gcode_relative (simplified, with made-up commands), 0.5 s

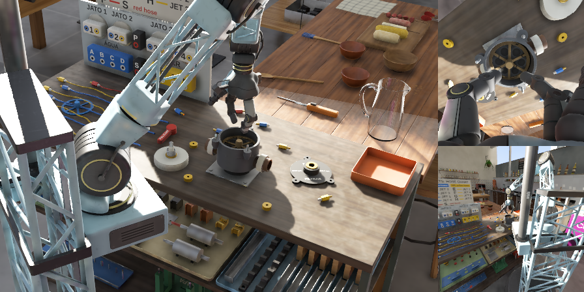R 579 218 998, 0 0 -100, -1 100 0, 35, tips 0 -31 176, 30 124 157, 0 28 178, -30 116 165. Base. Camera -321 -1158 2010, 43 71 -56, 87 -50 4

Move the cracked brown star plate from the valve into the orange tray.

G91 G1 X1.9 Y-1.7 Z-19.8 A0.0 B0.0 C0.0 S35.2
M100 (ring) 0.0 3.6 -2.2
